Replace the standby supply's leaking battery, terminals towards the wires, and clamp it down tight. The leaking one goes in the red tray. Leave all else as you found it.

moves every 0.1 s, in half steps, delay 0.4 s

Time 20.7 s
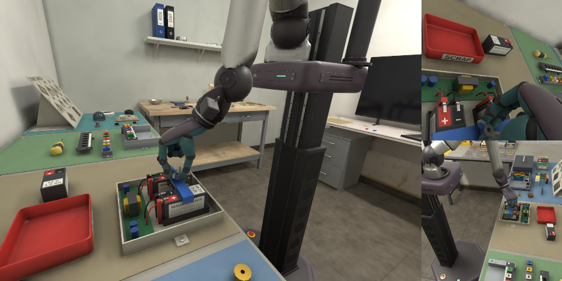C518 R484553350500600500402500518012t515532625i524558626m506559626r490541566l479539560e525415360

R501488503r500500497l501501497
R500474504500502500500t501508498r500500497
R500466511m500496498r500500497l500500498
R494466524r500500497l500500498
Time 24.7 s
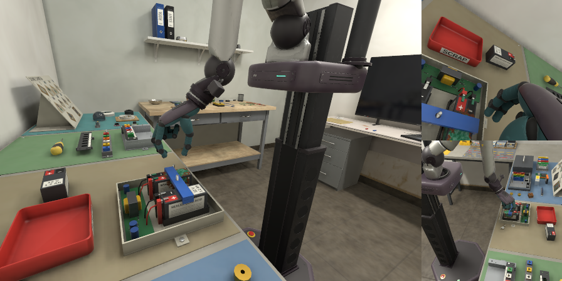C518 R480547363500600500403500475036t515521624i524572625m506572625r490540566l478539560e513408376

R507542479498488499500
R502548494
R503542499t500511500i500490500m500489500
R501528503t500504500i500498500m500498500
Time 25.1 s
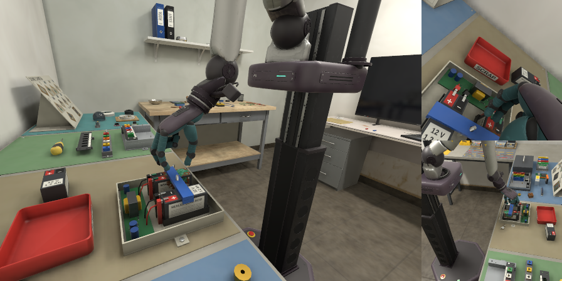C518 R484548352500600501409500458036t515521624i524572625m506572625r490540566l478539560e514409373

R501514503t500502500i500497500m500497500
Rt500504500i500495500m500494500
Rt500504500i500495500m500495500
Rt500504500i500495500m500495500
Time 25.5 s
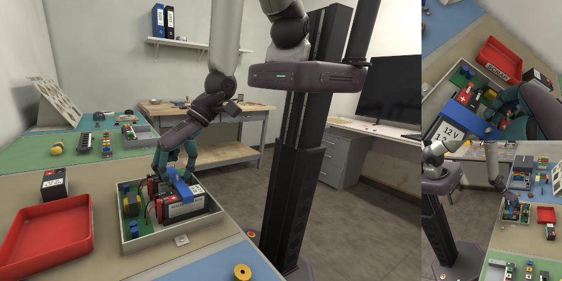C518 R484557350500600500411500455024t515527624i524566625m506566626r490540566l478539560e510417370

Rt501505498i499498499m500497498r500500499
Rt501512496i499495498m499494497r500500497l501500498
R501498503t502518494i499492497m499492496
R501494503t501517495r500500497l501500497
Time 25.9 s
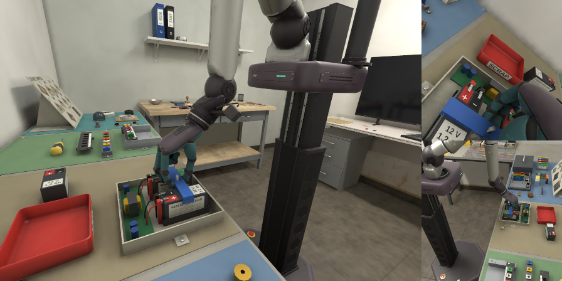C518 R484557350500600500411500455021t515527625i524564626m507564626r490540566l478539560e509418370

R501486503r500500497
R501472503r500500497l501500497
R501460503r500500497
R500450504
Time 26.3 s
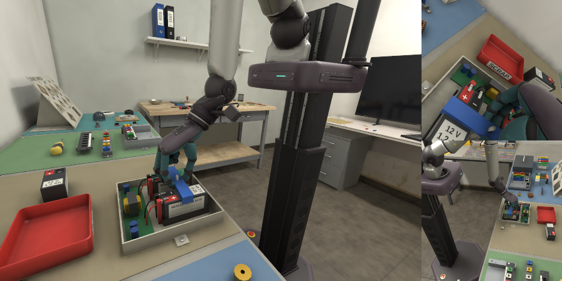C518 R484557350500600500411500455019t515529624i524563625m506563625r490540564l479539558e509418370

R494454515500504500500i498492498r500501497l500500498
R480466533500514500500
R464482556500526500500
R447494575500536500500r500501498l500501499
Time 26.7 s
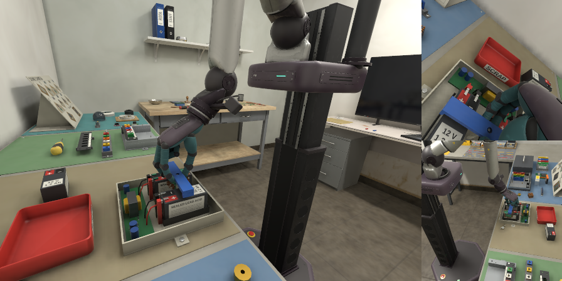C518 R484552350500600500411500455019t515529624i524563625m506563625r490540560l479539554e512413372

R439502589500542500500
R434504596500544500500
R433506598500546500500r499501499l500501499
R434506596499546502500
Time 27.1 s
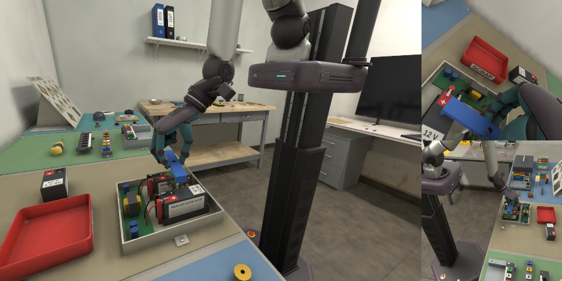C518 R479548357500600500406500466019t515529624i523563625m506563625r490541557l479540553e512409376

R436510597501546503500
R438516591502542501500
R447534580502536501500
R460564559500524500500
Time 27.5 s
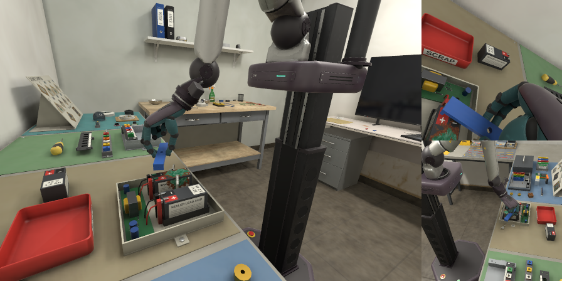C518 R468548372501600500401500489019t515529624i523563625m506563625r490542556l478541552e508409379

R477582540500514500500
R488584523
R495568513
R500548506
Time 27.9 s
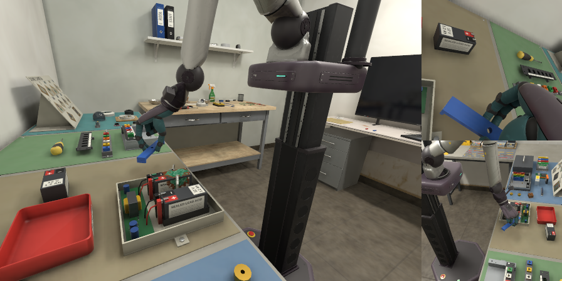C518 R458553386500600500401500514019t515529624i523563625m506563625r490542556l478541551e503413382

R501532503t500509498i500495499m500496499r500501500
Rt500501500i500499500m500499500r500500499
R500508500t500498500i500502500m500502500r500499500
Rt500497500i499504500m500504500r500499500
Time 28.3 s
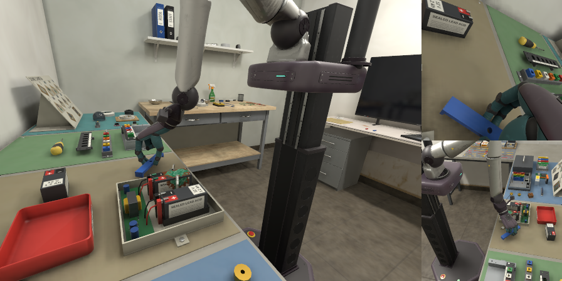C518 R455566390500600500402500518019t515529624i523563625m506563625r490542556l478541551e495427383

Rt500494500i500509500m500508500r500499502l500499502
Rt500494500i500507500r500501504l500499503
Rt500497500r500500504
Rr500499503l501499505
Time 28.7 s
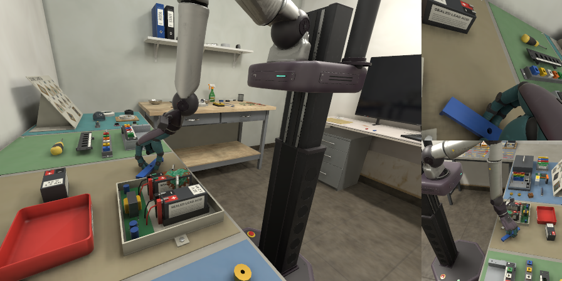C518 R455570390500600500402500517024t515526624i523565626m506565625r490541556l478541551e493431383

R503488503t501491501i500509500m500510500r500497504
R504466502497502501500t501490501i500510500m500510500l501499504
R507440499494508504500t500492500r500500502
R511424494487518510500r500500502e524434516
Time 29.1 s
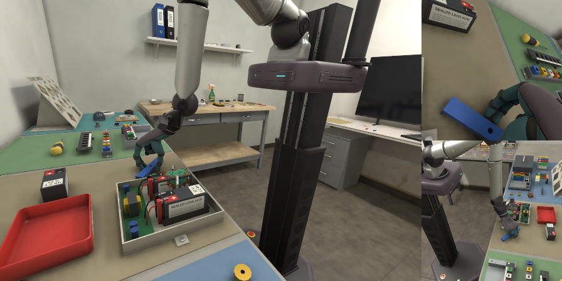C518 R455570390500600500402500517036t514522624i523572626m506572626r490541560l478540555e493431383

R520420489481528514500r500501501l500500501e526432515
R526422485478534517500r500501501e530438512
R531430478475536518500r500501501
R536444472475536518500
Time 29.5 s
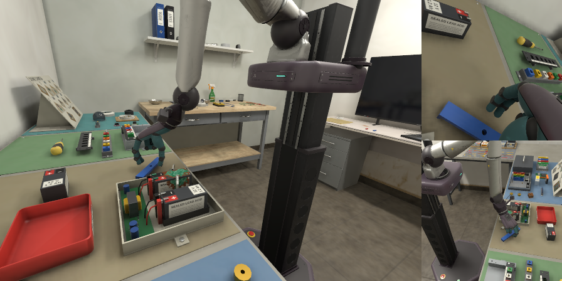C518 R456562390498600497402498522055t515512625i523582626m506582626r490539564l479539559e495424384

R542460468475538518500r500500501
R546476463475538518500
R549488460475538518500
R553496457475536518500
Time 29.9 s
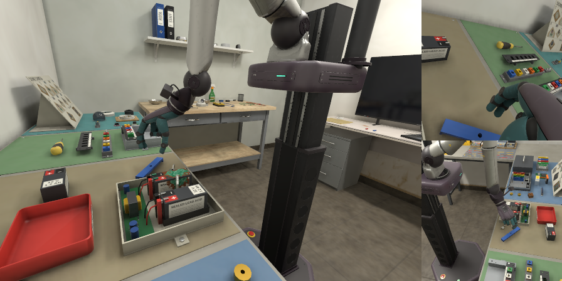C518 R460549385486598485410493542055t515512624i523582626m506582626r490540565l478539560e500414385

R553502455475536518500
R556504454475536518500
R555504451475538518500
R555504451475538518500
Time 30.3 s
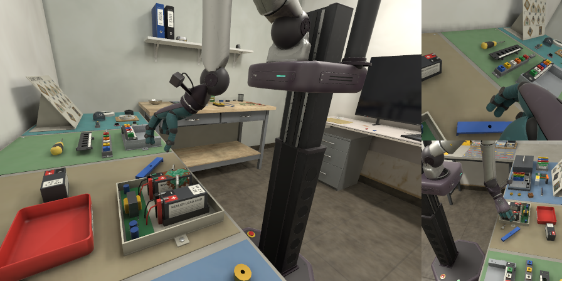C518 R467546379472593477421492560055t515512624i523582626m506582626r490540566l479539560e503414382

R552506454478536517500
R546512458479532515500
R537526468482526512500
R522548479488516508500
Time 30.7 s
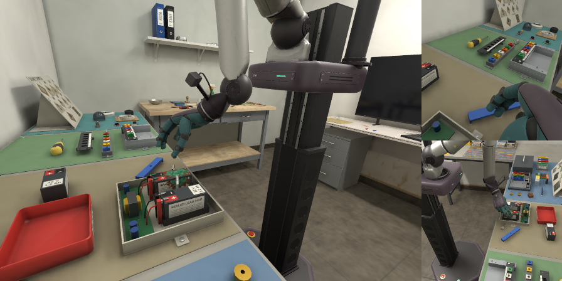C518 R477546369455584471439495579055t515512624i523582626m506582626r490540566l479539560e506420372

R506564490494508504500
R497568497
R494558500
R497538501
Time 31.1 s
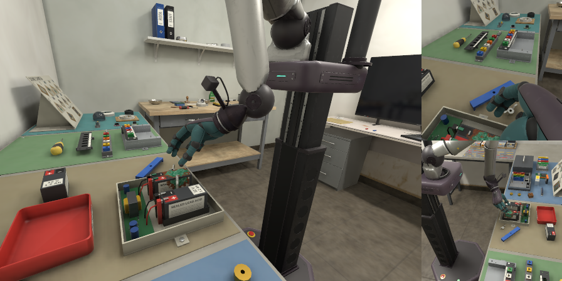C518 R483550363443577471454500589055t515512624i523582626m506582626r490540566l479539560e508428365

R502520501t500511500i500490500m500489500
R502508501t500512500i500488500m500488500
Rt500512500i500488500m500487500
Rt501503499i500497499m500497498
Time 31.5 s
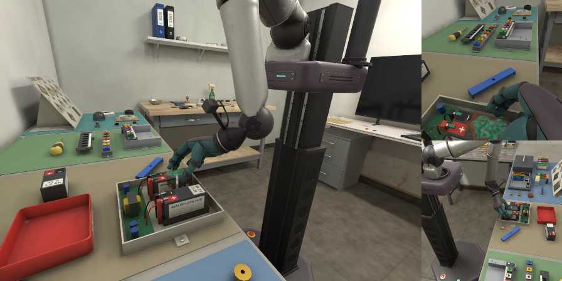C518 R482560362443577471455500589055t515512624i523582626m506582626r490540566l479539560e507437362

Rt502521495i499490498m500490496r500501498l500501498
Rt503536487i498483495m499483493r500500497l501500497
Rt504541484i498479494m499479492r500500497l501501497
Rt504542483i498476493m499477491r500500497l501501497
Rr500500497
